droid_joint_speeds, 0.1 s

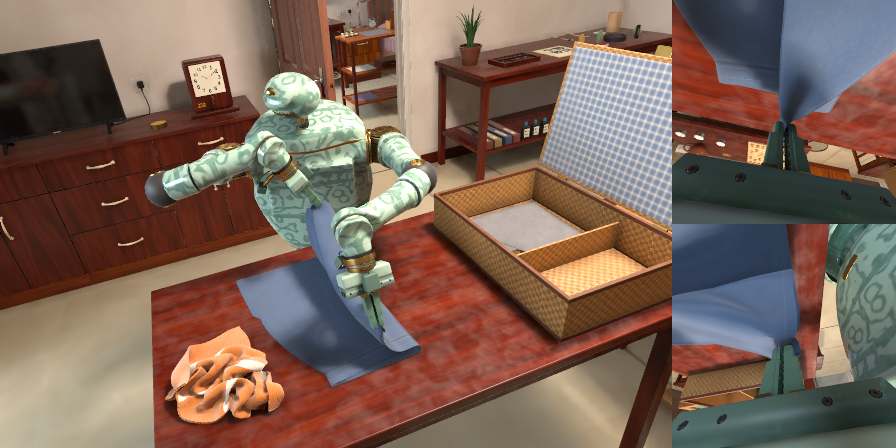R joints 117 27 -74 121 140 -86 13, 363 25 996, -17 48 -86, -94 -34 0, 3. L joints 112 15 -92 60 100 -97 96, 744 146 891, 41 16 -90, -35 94 0, 4. Torso joints 169. Base. Camera 1505 112 1596, -86 -3 -51, 3 99 -10

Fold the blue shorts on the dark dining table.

[-0.22, 0.26, 0.01, 0.14, -0.08, 0.01, -0.18, 0.98, -0.06, -0.13, 0.00, -0.13, -0.12, 0.10, -0.05, 0.98, 0.000, 0.000, 0.000, 0.00]
